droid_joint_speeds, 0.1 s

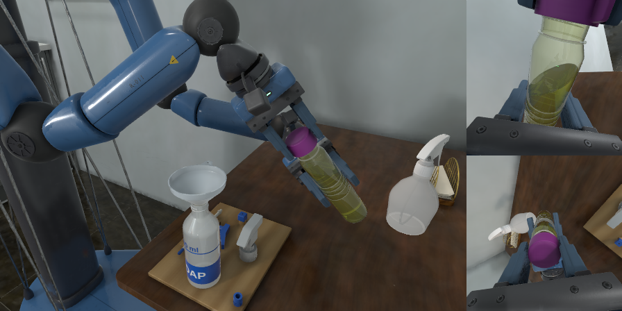R joints -29 23 103 4 -87 -100, 594 82 231, 51 36 -78, -59 -51 -62, 46. L joints 7 12 75 87 -51 50, 661 108 145, 71 -70 -8, -59 -52 -62, 51. Torso joints 645. Base. Camera 721 -364 444, -44 77 -47, 87 49 0

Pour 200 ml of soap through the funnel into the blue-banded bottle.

[0.00, 0.00, 0.00, 0.00, 0.00, 0.00, 0.60, 0.00, 0.00, 0.00, 0.00, 0.00, 0.00, 0.55, 0.000, 0.000, 0.000, 0.00]
